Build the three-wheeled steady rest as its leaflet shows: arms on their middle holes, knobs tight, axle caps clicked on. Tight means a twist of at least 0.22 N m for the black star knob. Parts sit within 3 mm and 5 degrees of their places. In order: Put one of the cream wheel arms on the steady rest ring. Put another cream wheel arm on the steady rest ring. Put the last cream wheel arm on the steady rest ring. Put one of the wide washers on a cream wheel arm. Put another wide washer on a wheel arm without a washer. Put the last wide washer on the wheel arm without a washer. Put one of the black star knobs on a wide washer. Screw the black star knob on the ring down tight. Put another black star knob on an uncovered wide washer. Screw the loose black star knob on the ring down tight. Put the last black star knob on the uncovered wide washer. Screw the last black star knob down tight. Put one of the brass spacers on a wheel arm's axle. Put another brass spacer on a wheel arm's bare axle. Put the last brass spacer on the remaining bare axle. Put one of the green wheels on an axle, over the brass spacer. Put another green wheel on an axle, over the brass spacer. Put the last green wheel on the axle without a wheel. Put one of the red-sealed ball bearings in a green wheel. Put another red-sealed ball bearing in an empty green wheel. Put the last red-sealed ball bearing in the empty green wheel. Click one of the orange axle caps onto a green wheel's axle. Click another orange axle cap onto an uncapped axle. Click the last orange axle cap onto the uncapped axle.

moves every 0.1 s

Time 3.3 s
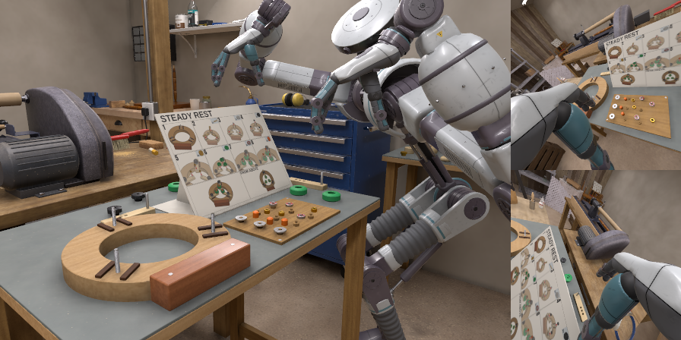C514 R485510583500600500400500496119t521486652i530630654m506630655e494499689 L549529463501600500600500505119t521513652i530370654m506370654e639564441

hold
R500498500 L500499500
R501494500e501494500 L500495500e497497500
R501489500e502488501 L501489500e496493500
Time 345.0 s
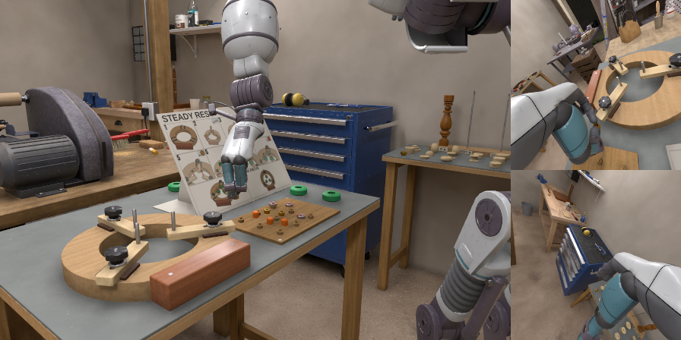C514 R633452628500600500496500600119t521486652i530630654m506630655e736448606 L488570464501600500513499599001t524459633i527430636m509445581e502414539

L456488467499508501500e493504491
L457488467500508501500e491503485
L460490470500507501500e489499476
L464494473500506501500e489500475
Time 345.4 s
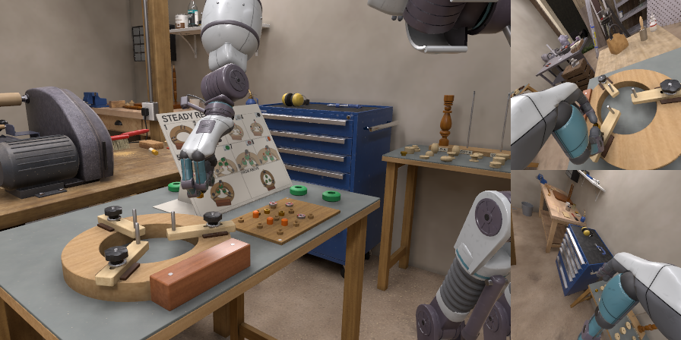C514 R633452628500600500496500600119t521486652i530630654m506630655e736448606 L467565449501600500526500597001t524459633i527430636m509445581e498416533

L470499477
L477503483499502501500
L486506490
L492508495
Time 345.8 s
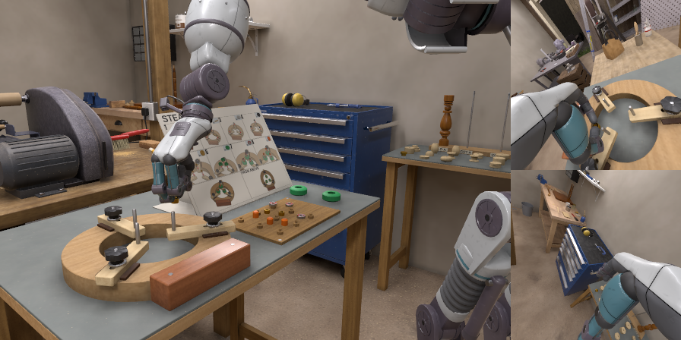C514 R632452628500600501496500600119t521486652i530630654m506630655e736448606 L457565441501600500529500596001t524459633i527430636m509445581e494420528

L497507498500500501500t500497499i500503499m500500501
L499504500m500500503
hold
Lm500500503
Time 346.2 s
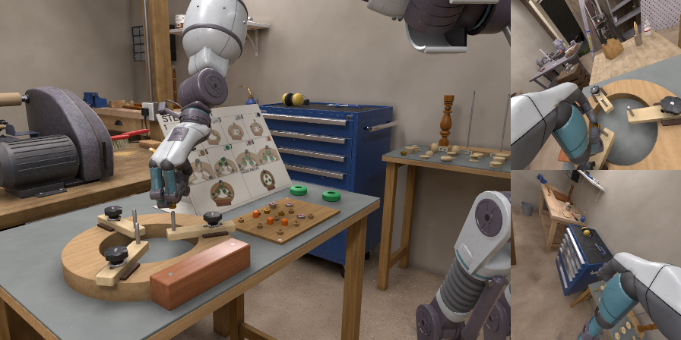C514 R633452628500600500496500600119t521486652i530630654m506630655e736448606 L456567441500600500529500596001t524459633i527430636m509445583e493421527

hold
hold
L500501500
hold
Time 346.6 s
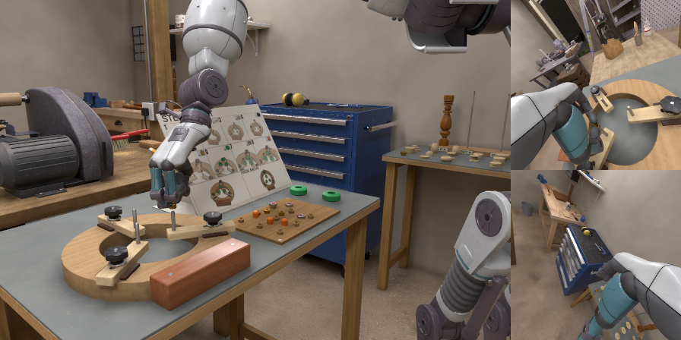C514 R633452628500600500496500600119t521486652i530630654m506630655e736448606 L456568441500600500529500596001t524459633i527430636m509445585e493421526

hold
hold
L500501501
L500503501
L499504501
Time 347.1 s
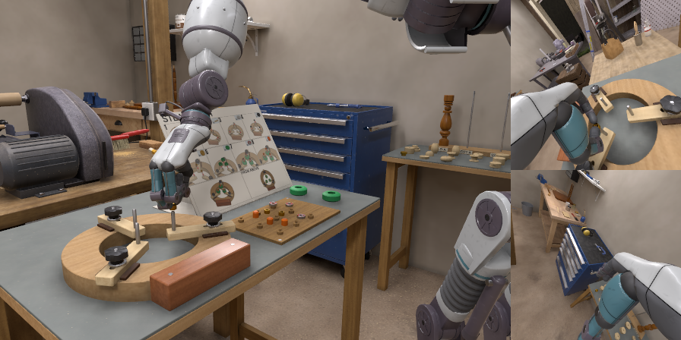C514 R633452628500600500496500600119t521486652i530630654m506630655e736448606 L456568441500600500529501596001t524459633i527430636m509445585e493422526

L499504500
L500504500
L501503500
L500503500
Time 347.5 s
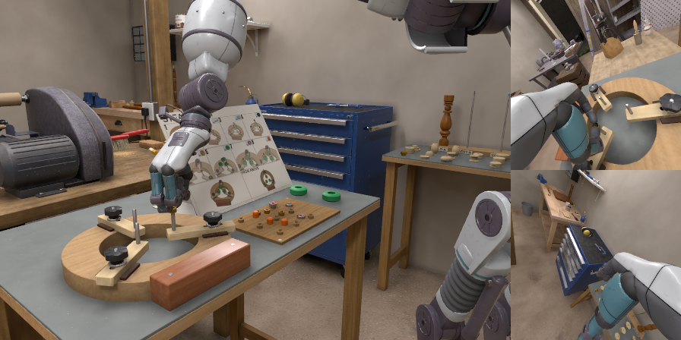C514 R633452628500600500496500600119t521486652i530630654m506630655e736448606 L456570441500600500529500596001t524459633i527430636m509445585e492423526

L500502500
L500502500
hold
hold
hold
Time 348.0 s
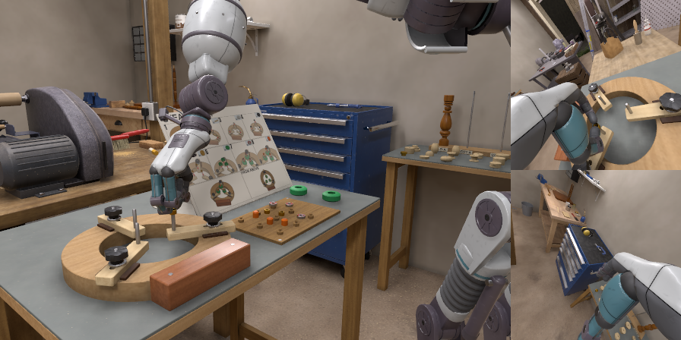C514 R633452628500600500496500600119t521486652i530630654m506630655e736448606 L456571441500600500529500596001t524459633i527430636m509445585e492424526

L500505500
L500510500
L500512499
L500511500
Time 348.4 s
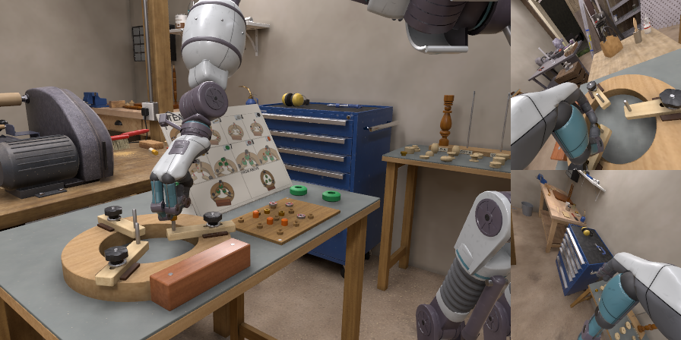C514 R633452628500600500496500600119t521486652i530630654m506630655e736448606 L456574441500600500529501596001t524459633i527430636m509445585e491426525

L500509500
L500508500
L500508500
L500507500
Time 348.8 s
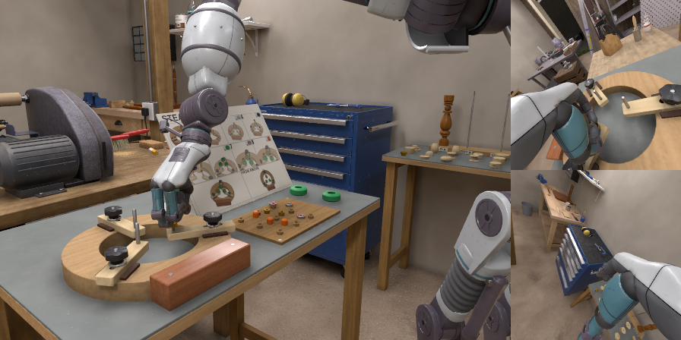C514 R633452628500600500496500600119t521486652i530630654m506630655e736448606 L456578441500600500529501596001t524459634i527430636m509445585e490429525

L500506500
L500505500
L500504500
L500502500
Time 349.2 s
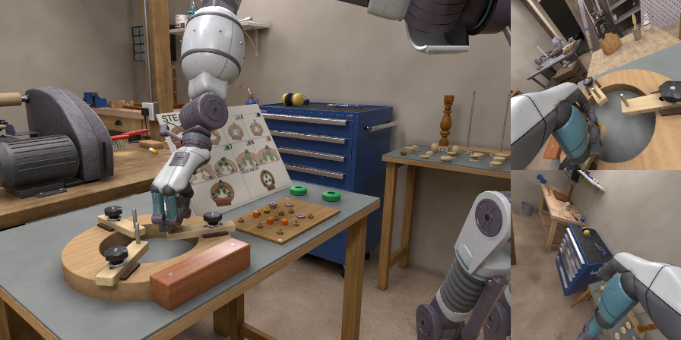C514 R633452628500600500496500600119t521486652i530630654m506630655e736448606 L456580441500600500529500596001t524459634i527430636m509445585e489431524

L500501500
hold
hold
Lt500499499i500501499
Lt500499500i500501500
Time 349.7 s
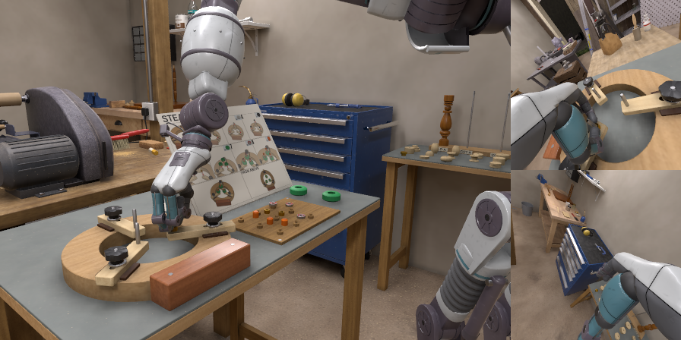C514 R633452628500600500496500600119t521486652i530630654m506630655e736448606 L456580441500600500529501596001t524459634i527430636m509445585e489431524

Lt500501500i500499500
hold
Lt500502500i500498500
Lt500502500i500498500
Lt500505500i499494500m500500501
Lt500505500i499492500m500500504
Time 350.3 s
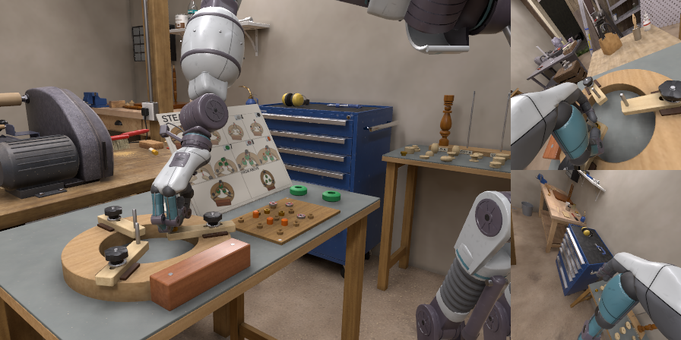C514 R633452628500600500496500600119t521486652i530630654m506630655e736448606 L456580441500600500529500596005t524462634i527427636m509445585e489431524

Lt500503500m500500506
Lt500499500m500500506
L500498500
L500495500m500500502
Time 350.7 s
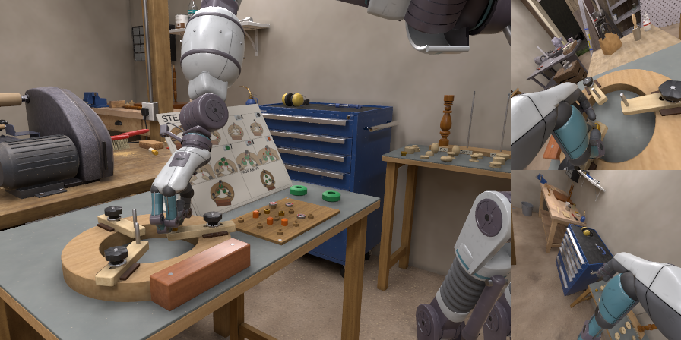C514 R633452628500600500496500600119t521486652i530630654m506630655e736448606 L456580441500600500529501596011t524464634i526420636m509445592e489431524

L500489500
L500484500
L502479502t501503500i500498500
L504473504
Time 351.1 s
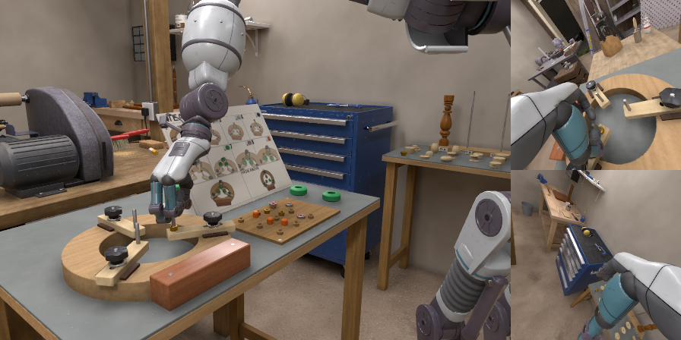C514 R632452628500600500496500600119t521486652i530630654m506630655e736448606 L457574441500600500529501596010t524464633i526420636m509445592e491426526

L511473512500496500500t500502500
L522481523500491500500
L532490533500486499500
L537496538500484499500
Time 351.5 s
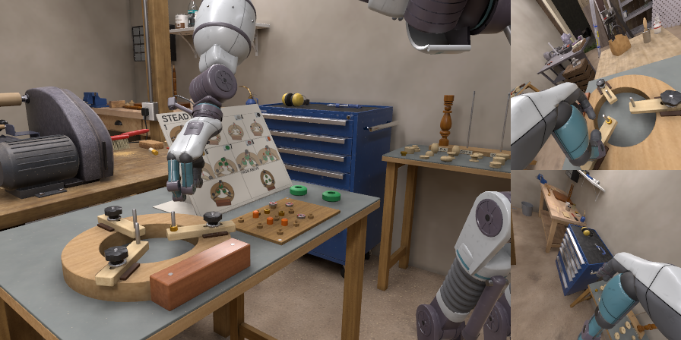C514 R633451628500600501496499600119t521486652i530630654m506630655e736448606 L465565450499600500518500598013t524466633i526418636m509445592e500423543

L540499540500482499500
L542500540500481499500e542527567
L540499537500482498500e540517553
L536497533500483498500e533505535
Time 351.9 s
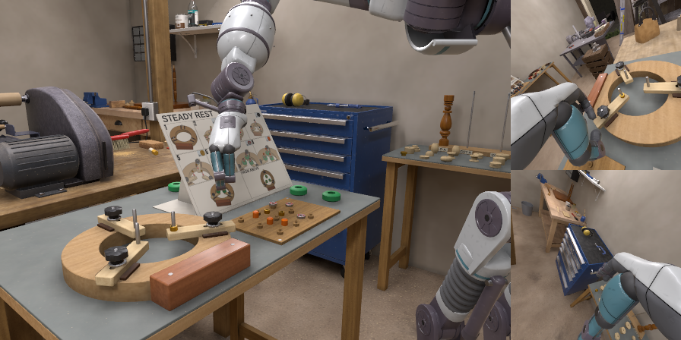C514 R633452628500600500496500600119t521486652i530630654m506630655e736448606 L481564466499600499492500600013t524466633i526418636m509445592e517432569

L531497531500484498500e523487517
L529499531500485498500e511470498
L527499532501485499500e502459484
Re500502501 L526500534501485499500e500461481
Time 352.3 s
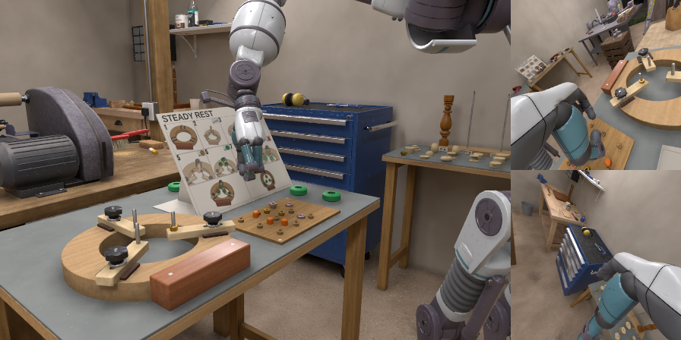C514 R633452628500600500496500600119t521486652i530630654m506630655e736448606 L494563479499600500470500595013t524466633i526418636m509445592e523421571

L526508537500484499500e500476487
L526517541500484499500e498490492
L520529533500486499500e486504489
L512537522500490499500e474515482
